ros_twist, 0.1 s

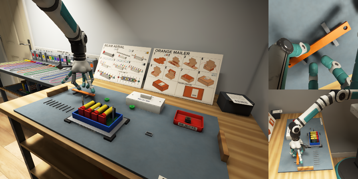R 755 179 60, 0 0 -100, 98 -22 0, 30, tips 0 -23 146, 113 -37 129, 14 18 147, -13 19 147, -111 -36 131. Base. Camera 166 -254 338, 90 21 -38, 25 -97 5

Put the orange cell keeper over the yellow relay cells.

twist: {linear: {x: 0.001, y: 0.011, z: -0.051}, angular: {x: 0.00, y: 0.00, z: 0.09}}
gripper: {position: 0.030}
thumb: {thumb_x: 0.000, thumb_y: 0.000, thumb_z: 0.000}
index: {index_x: 0.000, index_y: 0.000, index_z: 0.000}
middle: {middle_x: 0.000, middle_y: 0.000, middle_z: 0.000}
ring: {ring_x: 0.000, ring_y: 0.000, ring_z: 0.000}
little: {little_x: 0.000, little_y: 0.000, little_z: 0.000}
cmd_vel: {linear: {x: 0.000, y: 0.000}, angular: {z: 0.00}}
